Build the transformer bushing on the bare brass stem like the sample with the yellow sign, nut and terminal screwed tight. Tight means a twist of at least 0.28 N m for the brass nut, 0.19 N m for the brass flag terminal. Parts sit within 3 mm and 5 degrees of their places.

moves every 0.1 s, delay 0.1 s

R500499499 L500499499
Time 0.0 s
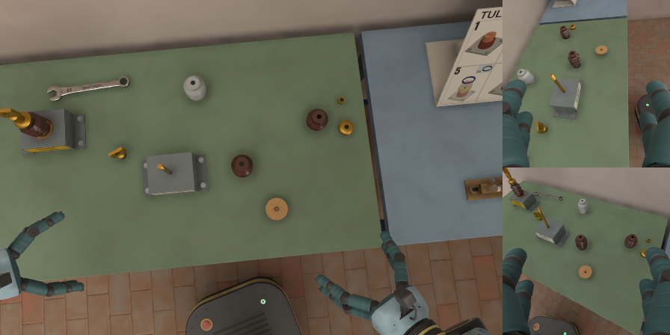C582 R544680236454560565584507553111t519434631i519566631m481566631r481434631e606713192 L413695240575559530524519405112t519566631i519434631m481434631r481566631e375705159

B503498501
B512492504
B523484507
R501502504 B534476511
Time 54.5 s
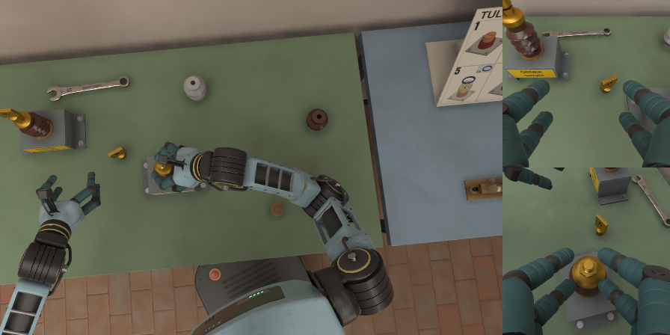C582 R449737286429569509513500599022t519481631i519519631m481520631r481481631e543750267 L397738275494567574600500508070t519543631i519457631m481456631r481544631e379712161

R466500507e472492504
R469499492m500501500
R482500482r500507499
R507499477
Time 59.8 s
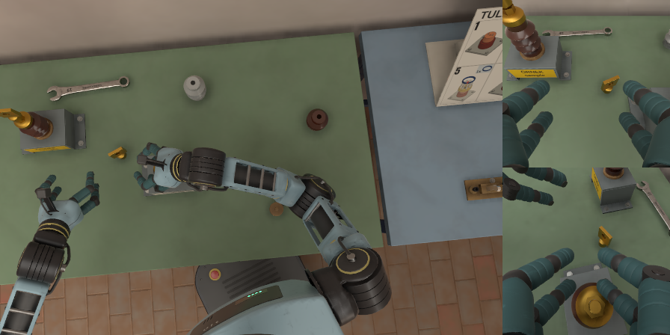C582 R440738284429570509513500599022t519481631i519519631m481519631r481481631e537749267 L397739275494567574600500508070t519543631i519457631m481456631r481544631e379712162

R527500512e519502501
R508500520m500490497e504497506
R486500521m500496499
R469500513m500499500
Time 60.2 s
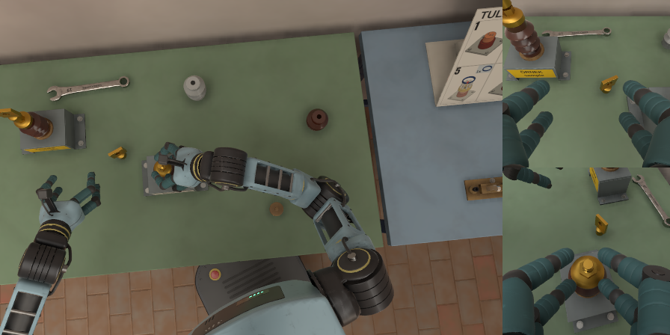C582 R448738287429569509513500599022t519481631i519519631m481519631r481481631e542750267 L397738275494567574600500508070t519543631i519457631m481456631r481544631e379712162

R467500500
R474501487m500501500r500507498
R495500479r500506498e495505492
R518499477r500502499
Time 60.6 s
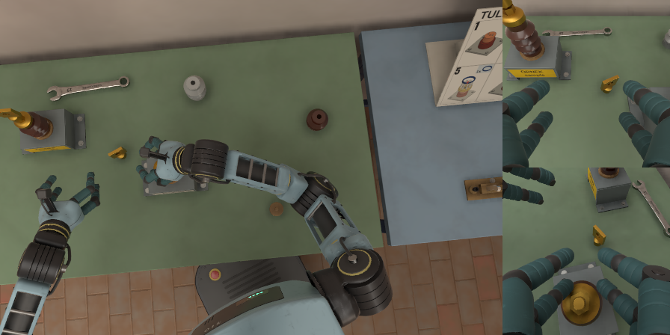C582 R438738287429570509513500599022t519481631i519519631m481519631r481480631e536748268 L397739275494567574600500508070t519543631i519457631m481456631r481544631e379712162

R533498485
R536499500
R527500512m500491498
R508500521m500490497e503497505
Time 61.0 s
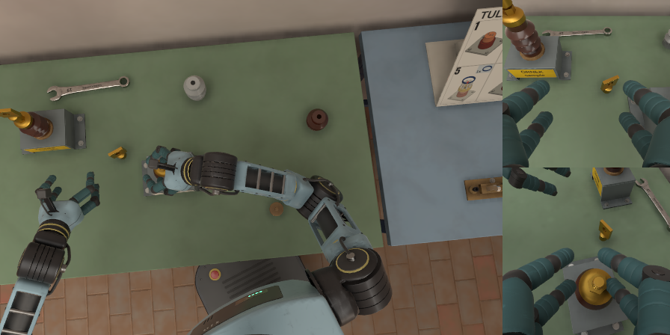C582 R446738283429569509513500599022t519481631i519519631m481527633r481481631e541751266 L397739275494567574600500508070t519543631i519457631m481456631r481544631e379712162

R486500521m500496499
R469500513m500499500
R467500500
R473501487r500506500
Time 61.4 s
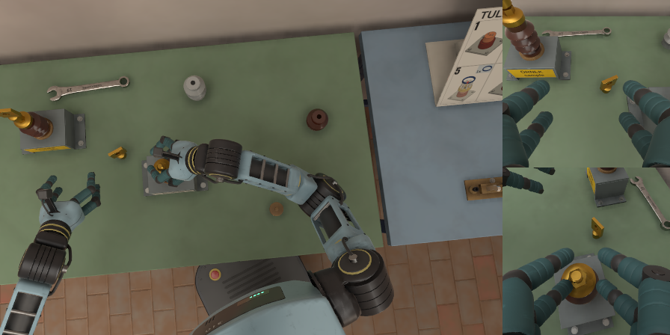C582 R445737288429570508512500599022t519481631i519519631m481518631r481476631e540749268 L397738275494567574600500508070t519543631i519457631m481456631r481544631e379712162

R494500479r500507499e495504492
R518499476r500502500e511510490
R533498485e522511492
R537499500e527507497
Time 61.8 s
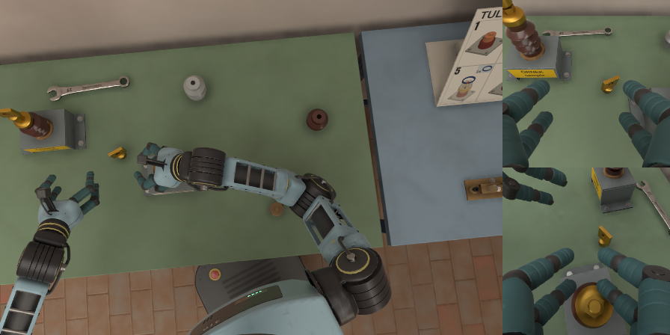C582 R441737283429569509513500599022t519481631i519519631m481525633r481482631e539750266 L397739275494567574600500508070t519543631i519457631m481456631r481544631e379712161

R532500507m500489498e523504499
R519500507m500489497
Rm500496499
R502500502m500499500
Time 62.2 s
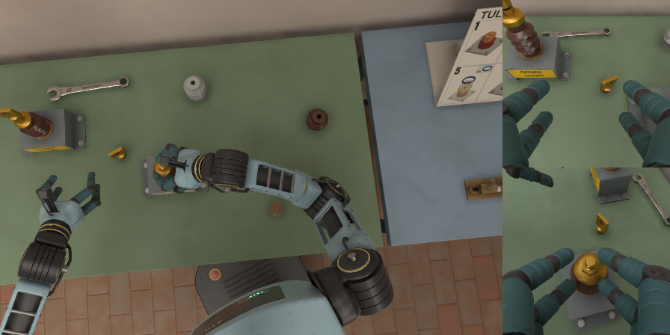C582 R450738284429569509513500599022t519481631i519519631m481518631r481481631e545751266 L397738275494567574600500508070t519543631i519457631m481456631r481544631e379712162

Rm500501500
hold
R501499501m500501500
R494499508
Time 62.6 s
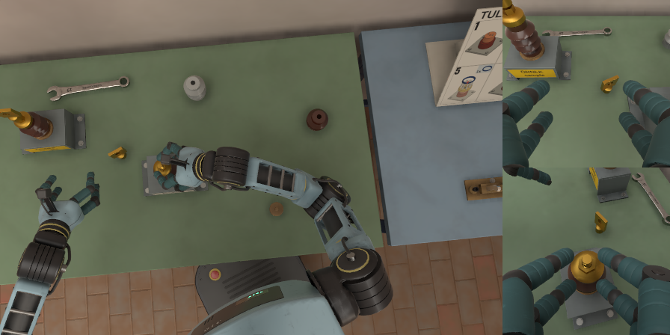C582 R450738285429570509513500599022t519481631i519519631m481519631r481481631e545751266 L397738275494567574600500508070t519543631i519457631m481456631r481544631e379712161

R484500516
R472500514
R466500506e472492504
R470501493
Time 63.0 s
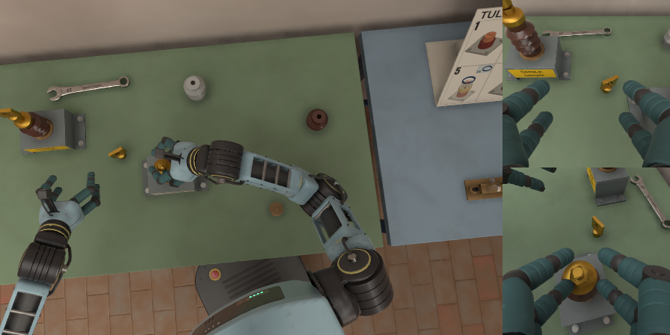C582 R445737288429570508512500599022t519481631i519519631m481519631r481475632e539748269 L397738275494567574600500508070t519543631i519457631m481456631r481544631e379712162

R483500482r500508498
R507499477r500504499
R527498479r500501500
R536499493e526509495
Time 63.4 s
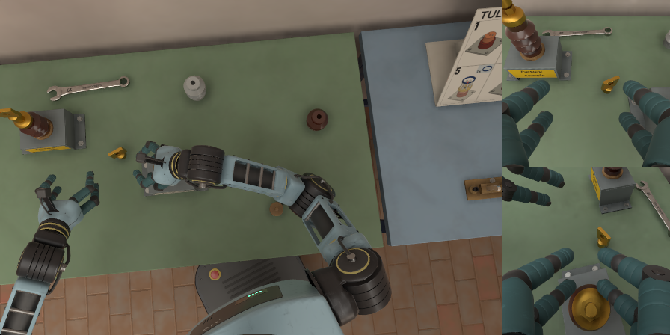C582 R440738284429570509513500599022t519481631i519519631m481520631r481482631e538749267 L397739275494567574600500508070t519543631i519457631m481456631r481544631e379712162

R536501505e526506497
R526500507m500488498e517503498
R513500506e508501500
Rm500498500
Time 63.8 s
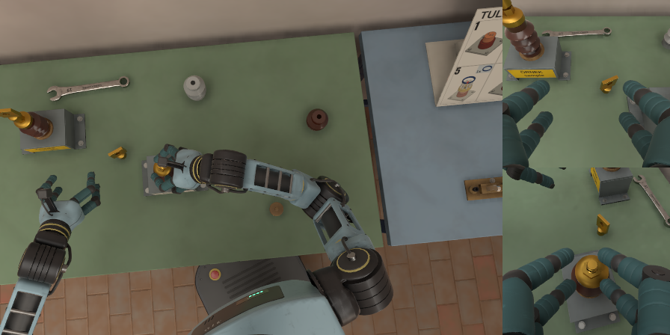C582 R450738284429569509513500599022t519481631i519519631m481520631r481481631e545751266 L397738275494567574600500508070t519543631i519457631m481456631r481544631e379712161

R501500501
Rm500501500
hold
hold
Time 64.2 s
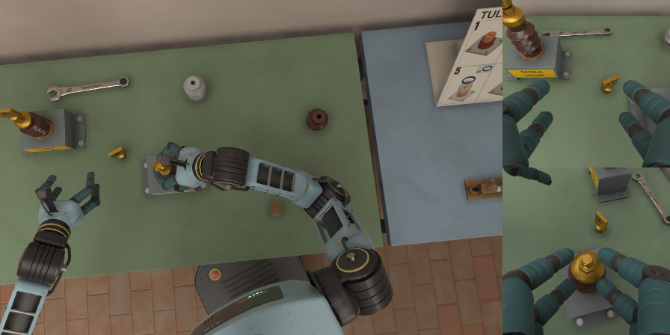C582 R450738285429570509513500599022t519481631i519519631m481519631r481481631e545751266 L397738275494567574600500508070t519543631i519457631m481456631r481544631e379712162

R494500509
R484500517
R472500515
R466499506
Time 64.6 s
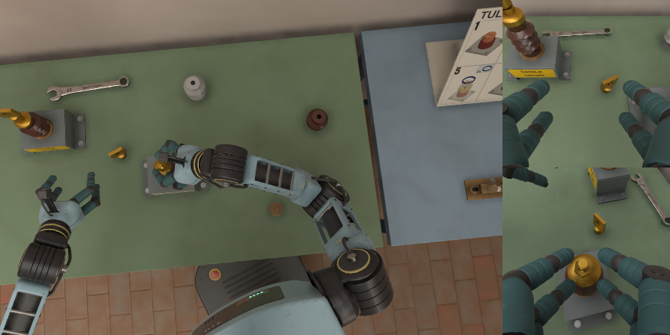C582 R448738287429570509513500599022t519481631i519519631m481519631r481481631e543750267 L397738275494567574600500508070t519543631i519457631m481456631r481544631e379712162

R470501493e476497498
R483500482r500507498
R507499477
R526498479r500501500
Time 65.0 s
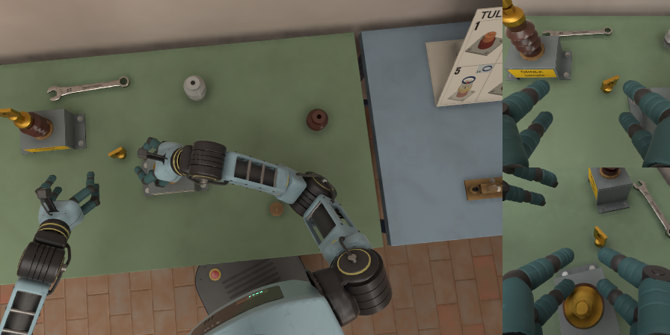C582 R438738286429570509513500599022t519481631i519519631m481519631r481481631e536749267 L397739275494567574600500508070t519543631i519457631m481456631r481544631e379712162

R536499493
R536501505e526506497
R527500507m500488497
hold
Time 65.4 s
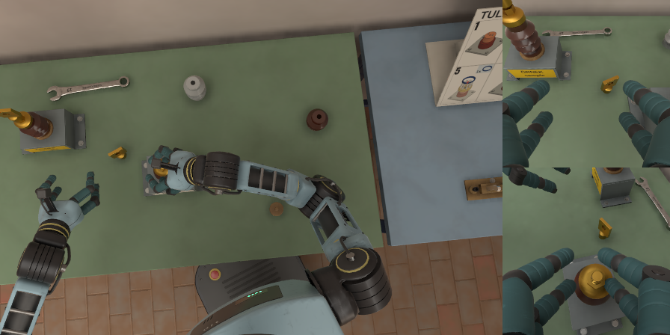C582 R449738284429569509513500599022t519481631i519519631m481522632r481481631e544751266 L397738275494567574600500508070t519543631i519457631m481456631r481544631e379712162

R504500503m500498499
hold
Rm500501501
hold
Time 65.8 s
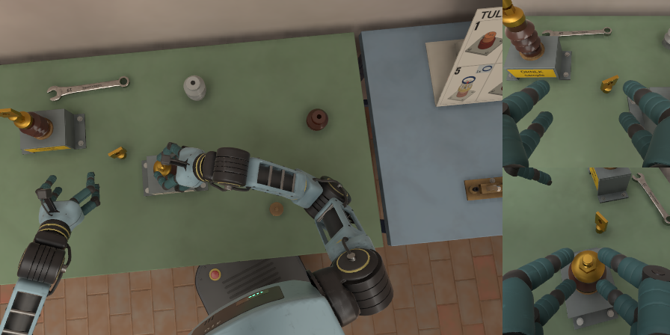C582 R450738285429570509513500599022t519481631i519519631m481519631r481481631e545751266 L397739275494567574600500508070t519543631i519457631m481456631r481544631e379712162

R498499504
R490500513
R478500516
R467500511
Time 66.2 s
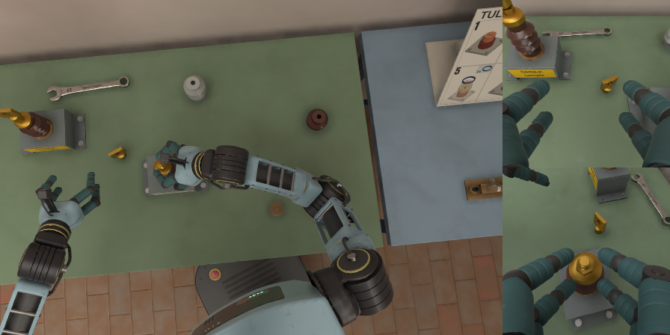C582 R449738286429570509513500599022t519481631i519519631m481519631r481481631e544750267 L397738275494567574600500508070t519543631i519457631m481456631r481544631e379712162

R467500499e474494501
R474501487r500508499e480499495
R495499479r500506499e495505492
R518499477r500502499e512510491
